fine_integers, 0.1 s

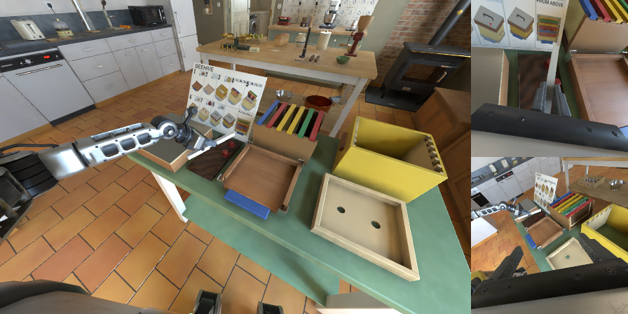R 303 -355 380, 62 60 -50, 67 -74 -6, 110. L 584 183 95, 55 -48 -68, -62 -78 4, 14. Base. Head 9 46. Camera 119 12 514, 69 11 -72, 15 -99 0
30250,-35545,38028,-22690,-8282,-12784,11000,58428,18332,9497,24960,-8517,10584,1368,0,0,0,1556,8024

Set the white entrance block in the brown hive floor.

30253,-35541,38023,-22694,-8283,-12781,11000,56272,16158,10304,23817,-10118,9758,0,-1,0,-3,1530,8019
